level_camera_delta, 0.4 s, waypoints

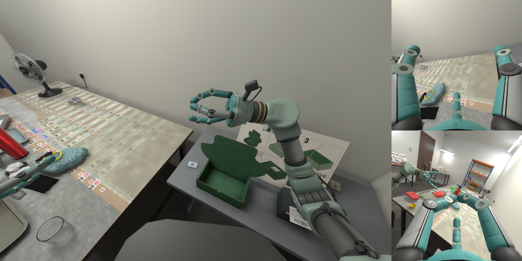R 0 202 330, -99 -11 3, 1 17 99, 37, tips 0 -8 146, 8 5 147, -54 31 146. L -453 309 230, 11 7 99, 98 -15 -10, 142, tips 0 82 147, 71 -41 147, -71 -41 147. Base. Head 6 41. Camera 679, 0 66 75, 100 0 0

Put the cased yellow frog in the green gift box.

R548432501467495537499t500501500i500500500m500500500 L500500500500500500500 B500500500
